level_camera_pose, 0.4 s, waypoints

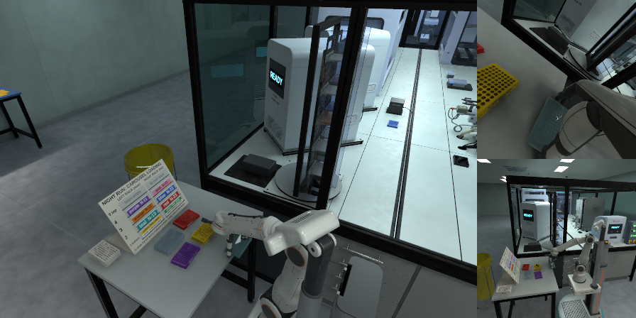R -12 1071 950, 2 100 0, 51 -1 86, 136, tips 22 -13 176, 34 146 178, 9 146 178, -14 58 90, -31 57 82. Base. Camera 1094, 0 53 85, 100 1 0
R497768488502600500551499586136t500500500i500500500m500500500r500500500l500500500 B500500500

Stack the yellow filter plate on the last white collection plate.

R496763488r500499504l501499502
